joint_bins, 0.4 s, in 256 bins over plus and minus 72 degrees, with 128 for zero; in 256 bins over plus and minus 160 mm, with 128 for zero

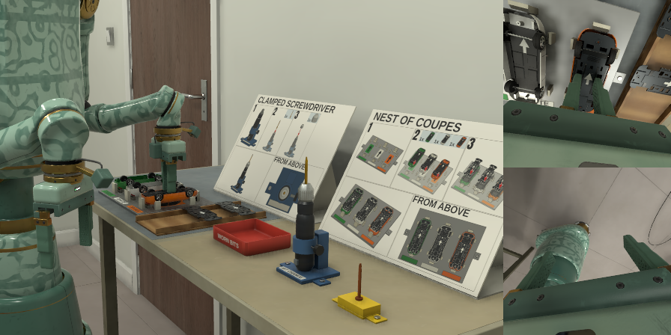R joints -4 -1 8 116 55 -141 47, 307 -279 66, -1 0 -100, 0 -100 0, 110. L joints -13 14 -5 121 60 -131 104, 266 263 54, 0 0 -100, 72 -70 0, 20. Torso joints 441. Base. Camera 875 -1180 406, -26 95 -19, 96 26 0

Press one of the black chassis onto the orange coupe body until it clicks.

128 128 128 128 128 128 128 255 136 125 128 138 151 94 133 142 128 128 128 128
